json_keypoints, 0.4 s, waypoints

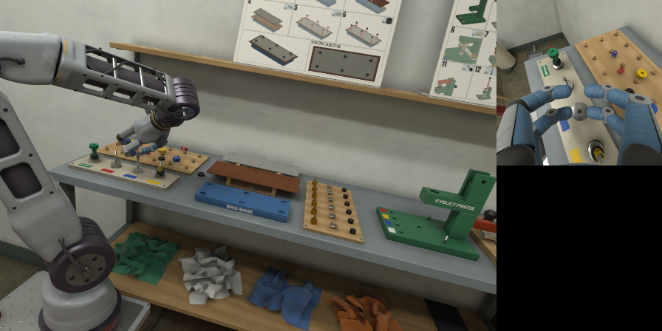R 550 24 70, 30 65 -70, 91 -42 0, 15, tips 18 -17 129, 18 14 128, -18 18 130, -18 -18 130. Base. Camera -172 -417 379, 92 14 -36, 21 -97 15
{"arm": {"points": [514.9, -53.3, 154.6, 534.3, 31.9, 70.4, 566.6, 17.1, 70.4], "thumb": [18.4, -17.2, 129.3], "index": [18.4, 14.3, 128.4], "middle": [-18.4, 18.4, 130.3], "ring": [-18.4, -17.9, 130.4]}, "base": [0.0, 0.0, 0.000]}

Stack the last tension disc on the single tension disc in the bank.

{"arm": {"points": [514.5, -52.5, 144.4, 533.9, 32.6, 60.1, 566.0, 17.9, 60.1], "thumb": [18.4, -17.3, 129.6], "index": [18.4, 14.0, 128.3], "middle": [-18.4, 14.0, 128.1], "ring": [-18.4, -12.8, 128.3]}, "base": [0.0, -0.2, 0.000]}
